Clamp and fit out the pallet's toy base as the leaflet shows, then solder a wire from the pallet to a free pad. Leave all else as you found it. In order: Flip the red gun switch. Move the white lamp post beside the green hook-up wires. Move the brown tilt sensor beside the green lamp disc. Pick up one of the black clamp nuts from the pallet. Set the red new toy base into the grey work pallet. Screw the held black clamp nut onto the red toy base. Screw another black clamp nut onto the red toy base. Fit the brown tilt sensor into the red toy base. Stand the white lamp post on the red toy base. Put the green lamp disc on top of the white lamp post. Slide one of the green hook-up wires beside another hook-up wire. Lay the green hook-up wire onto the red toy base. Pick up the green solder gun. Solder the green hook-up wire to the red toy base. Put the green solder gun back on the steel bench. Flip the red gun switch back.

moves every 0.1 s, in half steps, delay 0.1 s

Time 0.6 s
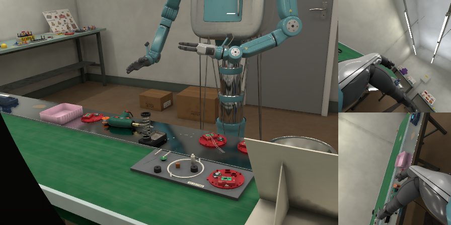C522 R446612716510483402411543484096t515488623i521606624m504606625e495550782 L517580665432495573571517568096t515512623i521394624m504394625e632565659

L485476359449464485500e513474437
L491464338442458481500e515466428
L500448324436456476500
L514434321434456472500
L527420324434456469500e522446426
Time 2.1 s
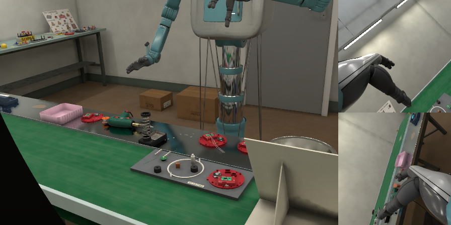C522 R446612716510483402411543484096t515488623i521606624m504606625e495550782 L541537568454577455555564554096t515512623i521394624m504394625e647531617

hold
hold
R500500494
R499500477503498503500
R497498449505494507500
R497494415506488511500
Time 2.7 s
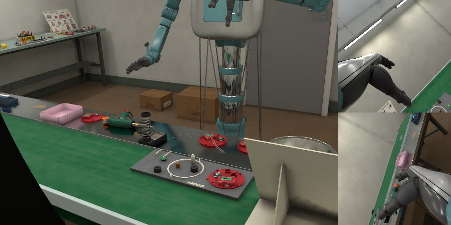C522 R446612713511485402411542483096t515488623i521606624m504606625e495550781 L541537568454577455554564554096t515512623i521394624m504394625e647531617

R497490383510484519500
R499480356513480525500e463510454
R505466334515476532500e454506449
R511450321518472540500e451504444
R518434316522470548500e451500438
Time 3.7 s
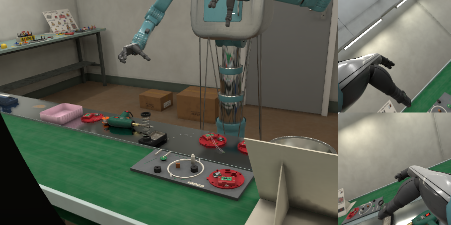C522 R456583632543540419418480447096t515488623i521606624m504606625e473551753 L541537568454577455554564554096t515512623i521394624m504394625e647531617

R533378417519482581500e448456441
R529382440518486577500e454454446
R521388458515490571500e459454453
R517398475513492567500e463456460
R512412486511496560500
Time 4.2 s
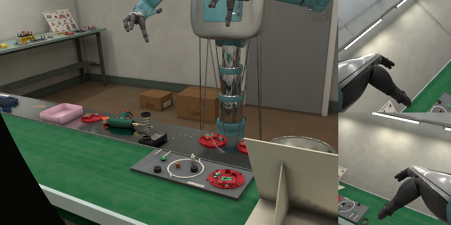C522 R463554614512573433455443431096t515488623i521606624m504606625e460540737 L541537568454577455554564554096t515512623i521394624m504394625e647530617

R510426495510498549500
R504440501507500538500
R503458503503500527500
R502476501502500515500
hold
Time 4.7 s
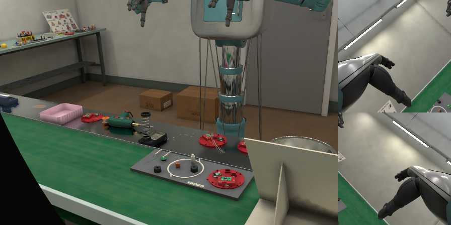C522 R463538614484576438479436427096t515488623i521606624m504606625e455532731 L541537568454577455554564554096t515512623i521394624m504394625e647531617

hold
R500502500500500500500
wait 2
R500504500 L500504500
R500512500e504520498 L500512500e496524505
R500522500e507536498 L500522500e493540508
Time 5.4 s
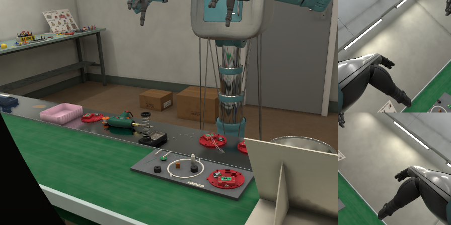C522 R463537614483576438480436426096t515488623i521606624m504606625e454532730 L541537568454577455554564554096t515512623i521394624m504394625e647531617

R500530500e508546497 L500532500e493548508
R500536500e508552497 L498536499e493552505
R500546500e508560497 L500546500e493558505
R500550500500500500500e510562498 L500552500e493562508
R500552500e508560499 L500554500e495560509
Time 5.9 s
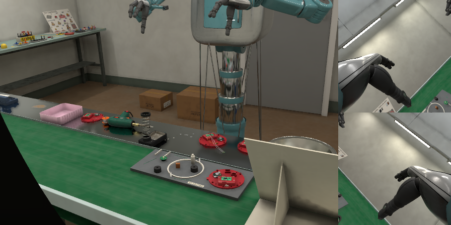C522 R463546614483577438480436426096t515488623i521606624m504606625e456544730 L541546568454577455554564554096t515512623i521394624m504394625e645544619

R500550500e507556498 L500548500e495556506
R500546500e505552497 L499544502e495552503
R500540500e503548497 L498540499e494548500
R498540499e501548496 L498540499e496548499
R498542499e501550496 L500542500e497550500
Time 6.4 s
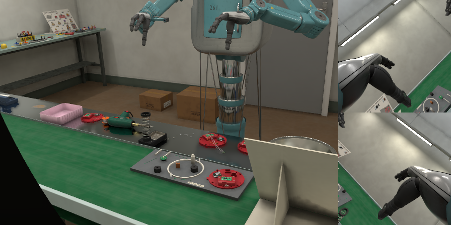C522 R463559614483577438480436426096t515488623i521606624m504606625e458559730 L541559568454577455554564554096t515512623i521394624m504394625e644559620

R501542498e501550496 L500542500e497550500
R503542500e503550497 L500544500e497550500
R500542500e503550497 L500542500e497550500
R497540500e501550496 L500540500e496548499
R500542500e501550496 L500542500e496550499
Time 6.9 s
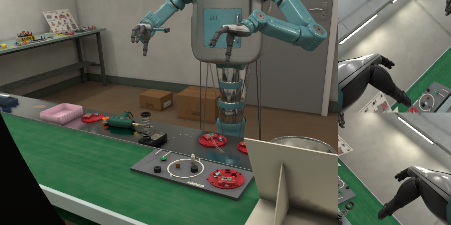C522 R463571614483577438480436426096t515488623i521606624m504606625e459573729 L541571568454577455554564554096t515512623i521394624m504394625e644572620

R500544500501500498500e501552496 L500546500e496552499
R500546500e501552496 L500546500e496554499
R500546500e503552497 L500544500e496554499
R500544500e503552497 L500544500e496552499
R500542500e501552496 L500542500e496550499
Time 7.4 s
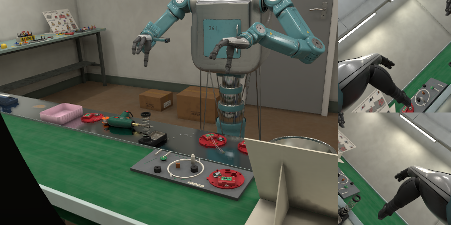C522 R463583614483577439479436426096t515488623i521606624m504606625e459587728 L541582568454577455554564554096t515512623i521394624m504394625e643586620

R500542500e501550496 L500542500e494550498
R500542500e501550496 L500542500e496552499
R500542500e501552496 L500542500e496552499
R500542500e501552496 L500540500e494552498
R500542500e501552496 L500542500e493552499
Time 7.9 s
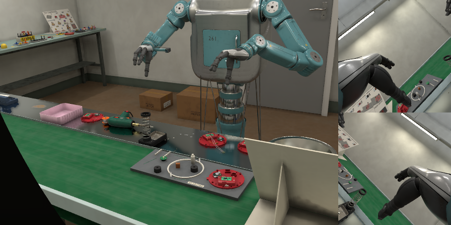C522 R463594614483577439479436426096t515488623i521606624m504606625e459600727 L541594568454577455554564554096t515512623i521394624m504394625e642600620

R500540500e504552495 L500542500e494552500
R500538500e504552495 L500540500e493550499
R500532500499500502500e501550493 L500532500e493548496
R500524500e499544492 L500522500e491544495
R500514500e502530491 L500512500e491532498
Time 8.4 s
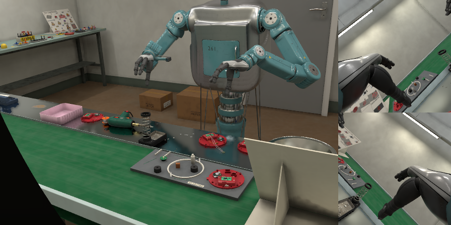C522 R463604614483577438480436426096t515488623i521606624m504606625e460614726 L541604568454577455554564554096t515512623i521394624m504394625e640614620

R502504501e505516497 Le495516503
R502500501
hold
L500504500
hold
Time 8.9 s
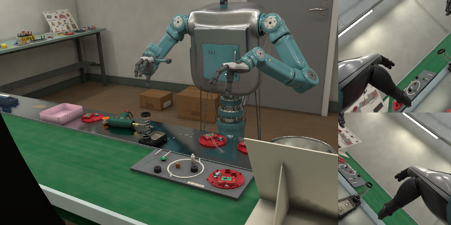C522 R463605614483577438480436426096t515488623i521606624m504606625e460618725 L541605568454577455554564554096t515512623i521394624m504394625e639618620

hold
B501506499
B504518496
L503502497500500500500 B507531493
B510543491
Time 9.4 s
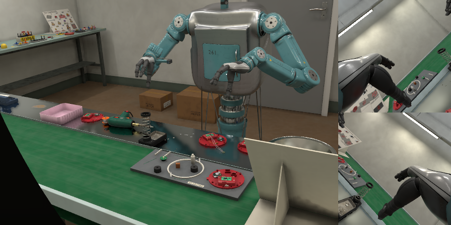C522 R465606613483577438479436426096t515488623i521606624m504606625e463618723 L542605567454577455555564554096t515512623i521394624m504394625e641618617

B512552490
B513557489
B513558488
B512556488
B511552489
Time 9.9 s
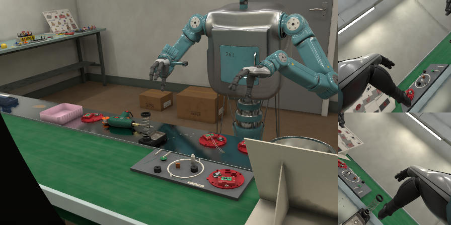C522 R482606597480577439476436427096t515488623i521606624m504606625e484618707 L558606547452577457557564551096t515512623i521394624m504394625e658618594

B510544491
B508533493
B505521495
B502509498
B507503499
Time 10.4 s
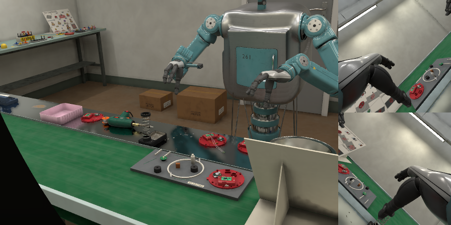C522 R495606584478577440474436428096t515488623i521606624m504606625e500618695 L569606532451577459559564550096t515512623i521394624m504394625e671618576

B518505497
B530511494
B541516492
B550519491
B555521490
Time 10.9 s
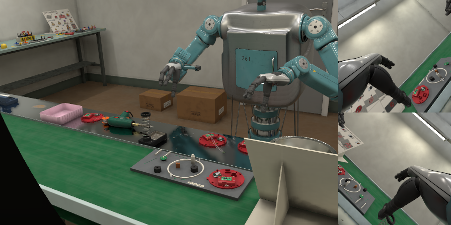C522 R490606574477577440473436428096t515488623i521606624m504606625e498618684 L563606521450577460559564548096t515512623i521394624m504394625e666618562

B557522490
B556521490
B551519491
B545517492
B536514493
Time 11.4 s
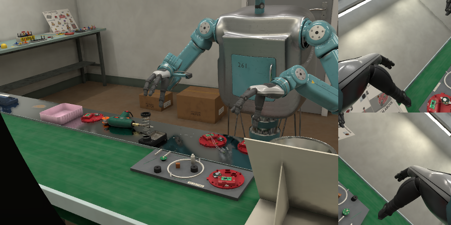C522 R478606546475577441470436429096t515488623i521606624m504606625e489618657 L549606491449577462561564546096t515512623i521394624m504394625e653618529

B524509495
B512504498
hold
hold
hold
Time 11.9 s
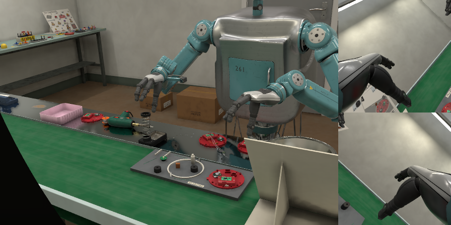C522 R473606536474577441469436430096t515488623i521606624m504606625e486618646 L543606480448577462562564545096t515512623i521394624m504394625e648618516

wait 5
Li501500500m501500500
Li502500500m502500500
hold
Li502500500
hold
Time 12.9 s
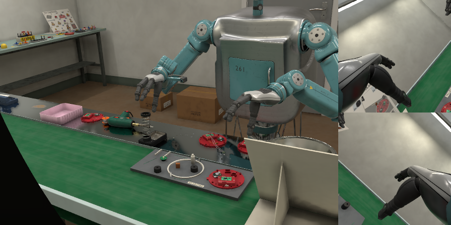C522 R473606537474577441469436430096t515488623i521606624m504606625e486618646 L543606480448577462562564545096t515512623i524395624m506394625e648618516

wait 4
Ri501500500m501500500
Ri502500500m502500500
hold
Ri502500500
hold
hold
hold
R501516493510500495500t500503501i500494501m500497500 L495512506505496494500t500497501i500506501m500503500
R503534484521498492500t500508501i500488501m500491500 L488526514511492488500t500492501i500512501m500509500
R504548477528496490500t500511501i500486501m500488500 L481538518516490482500t500489501i500514501m500512500
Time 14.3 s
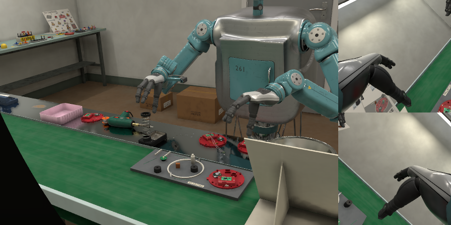C522 R473608536476580445468440427096t515489624i524602625m506605625e486618645 L542607481451579463563561548096t515511624i524398625m506395625e647618516

R504554474530496487500t500512500i500488500m500488500 L479544521518488479500t500488500i500512500m500512500
R504558474534496485500t500511500i500489500m500488500 L478546526520488477500t500489500i500511500m500512500
R504558474534496485500t500512500i500489500m500488500 L478548526521488476500t500488500i500511500m500512500
R503550476530498487500t500514500i500489500m500488500 L477548523520488477500t500486500i500511500m500512500
R503544479525498490500t500512500i500490500m501488500 L479546521518488479500t500488500i500510500m500512500
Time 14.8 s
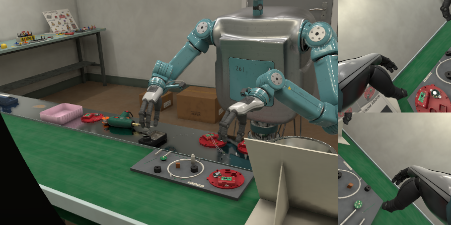C522 R475624530488595471465468412061t515508624i524582626m506585625e483615633 L537620487471592475567538564061t515492624i524418626m506415625e632622518

R503534484519498493500t500510500i500495500m501493500 L480540520517490480500t500490500i500505500m500507500
R502524489514498493500t500503500i500496500m500495500 L484534518515490483500t500497500i500504500m500505500
R501512493t500502500m500497500 L488526514511492488500t500498500m501503500
R501504498503500500500i500498500m500499500 L492518509508496491500i500502500m500501500
Rt500507499i500496499m500496499 L496508505504498495500t500493499i500504499m500504499
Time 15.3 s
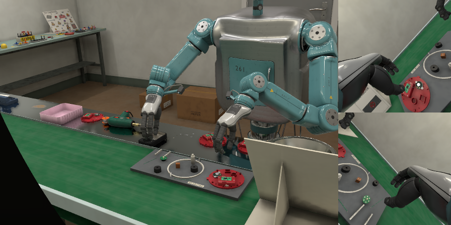C522 R475631527494598483465482408041t515518624i524573626m506575625e483614625 L534630492487598485565519574041t515482624i524427626m506425625e620623520

Rt500501500i500499500m500499500 Lt500499500i500501500m500501500
Rt500501500i500501500 L500500500t500499500i500499500
hold
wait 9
R500470500
R496442507498500499500
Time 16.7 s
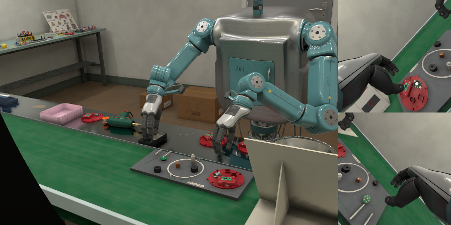C522 R475631527493598484465483408038t515521624i524573625m507573625e483614625 L533630492489598486565518574037t515479624i524427625m506427625e619623520

R487446539496498499500
R475468577493498502500
R468486597492498503500 L499500502
R467496601490498502500
R466500603490496502500
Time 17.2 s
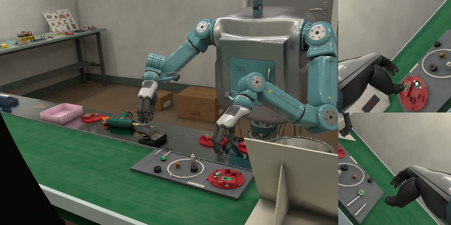C522 R471620541492597479466478409038t515521624i524573625m507573625e478611638 L533630493488598486565518574037t515479624i524427625m506427625e619623520

R466502603492496503500
R468502600492498503500
R469502596492498503500
R472500590490498502500e532446608
R473500585492496501500e555488583
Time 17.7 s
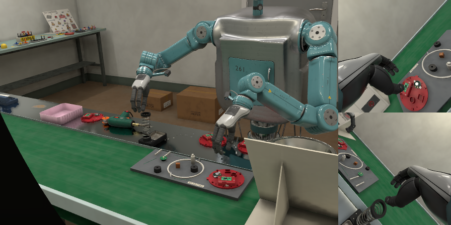C522 R462620567490595470469468410038t515521624i524573625m507573625e480599674 L533631492488598487565518574037t515479624i524427625m506427625e619623520

R470502588493498502500e571516568
R468504597492498503500e579516564
R466504603492498503500e580512557
R464504607492498503500e578514545
R464506607492498503500
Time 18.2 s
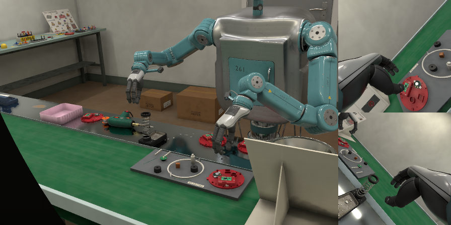C522 R454620591489591461473459413038t515521624i524573625m507573625e498599693 L533630492488598487565518574037t515479624i524427625m506427625e619623520

R466506606492498503500
R466506606492498501500
R467506604492498501500
R467506604490498502500
R467506604490496502500
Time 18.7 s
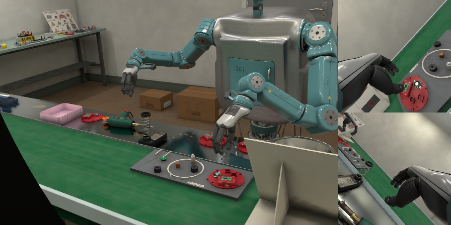C522 R444620619487587453476451416038t515521624i524573625m507573625e513604698 L533630492488598486565518574037t515479624i524427625m506427625e619623520

R468510603490496502500
R469520598492496501500
R475538580494498500500
R489560543497498500500
R498570514e501516487
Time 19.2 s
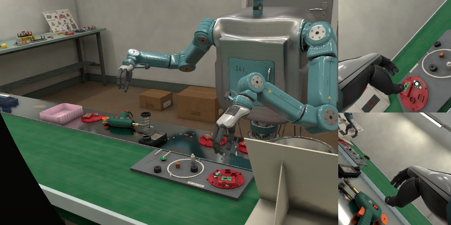C522 R435623645485582445480443420038t515521624i524573625m507573625e513607696 L533630493488598486565518574037t515479624i524427625m506427625e619623520

R500560503
R502538501
R503518500
R501506498
hold
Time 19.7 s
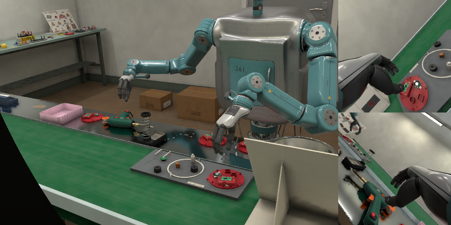C522 R435635647486582445480443420038t515521624i524573625m507573625e514610694 L533631492489598486565518574037t515479624i524427625m506427625e619623520

hold
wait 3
R503520500
R504540498
R504546498
R504542498
